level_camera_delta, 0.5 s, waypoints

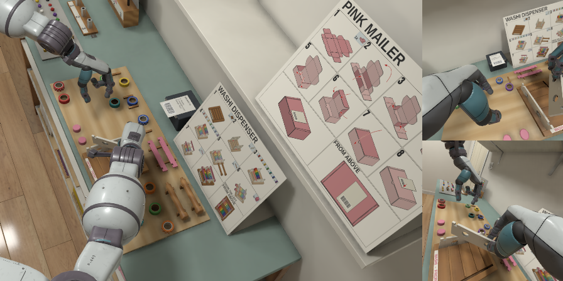R -75 1243 904, -9 95 31, 23 -28 93, 0, tips 22 45 153, 31 66 155, 6 66 154. L -202 1233 1099, 7 95 -32, -85 -11 -51, 31, tips 21 -23 153, 22 -94 155, 9 -54 93. Base. Camera 1388, 12 79 61, 99 -16 0

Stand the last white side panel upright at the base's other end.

R512523495474452504499t503522492i498485494m501493497 L492503507506505489499t500500500i500500500m500500500 B500500500
